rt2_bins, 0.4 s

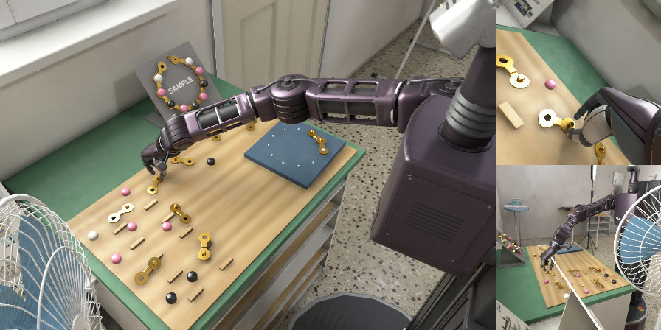R 676 -2 31, 0 0 -100, 100 1 0, 9, tips 12 24 104, 13 54 106, 5 37 62, -8 34 55, -18 33 50. Base. Camera 104 498 793, 35 -61 -71, -87 -50 0

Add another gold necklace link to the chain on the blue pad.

0 128 129 123 128 128 128 255 128 134 128 129 120 128 128 128 128 128 128 128 128 128 128 128 128 128
